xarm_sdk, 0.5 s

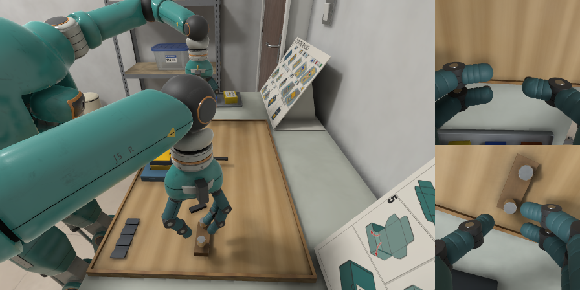R 503 -241 82, 0 0 -100, 91 42 0, 25, tips 0 -22 146, 12 21 146, -12 21 147. L 461 258 115, 0 0 -100, -100 0 0, 25, tips 0 21 129, 12 -20 131, -12 -20 130. Base. Camera 553 -517 430, -4 84 -54, 100 4 -2
right.set_servo_cartesian([503.1, -241.1, 82.0, -180.0, -0.2, 114.7])
right.set_gripper_position(171)
right.move_thumb(0.0, -21.8, 145.7)
right.move_index(11.5, 20.6, 146.4)
right.move_middle(-11.5, 20.6, 146.7)
left.set_servo_cartesian([461.4, 258.1, 115.3, 179.9, 0.1, -89.9])
left.set_gripper_position(167)
left.move_thumb(0.0, 21.5, 129.0)
left.move_index(11.5, -20.3, 130.5)
left.move_middle(-11.5, -20.4, 130.4)
base.move(0.0, 0.0, 0.0)

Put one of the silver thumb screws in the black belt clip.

right.set_servo_cartesian([502.9, -241.2, 56.5, -179.9, -0.2, 114.7])
right.set_gripper_position(167)
right.move_thumb(0.0, -21.5, 145.6)
right.move_index(11.5, 20.7, 146.4)
right.move_middle(-11.5, 20.7, 146.8)
left.set_servo_cartesian([461.4, 258.0, 115.3, 179.9, 0.1, -89.9])
left.set_gripper_position(170)
left.move_thumb(0.0, 21.4, 129.2)
left.move_index(11.5, -20.7, 130.5)
left.move_middle(-11.5, -20.8, 130.4)
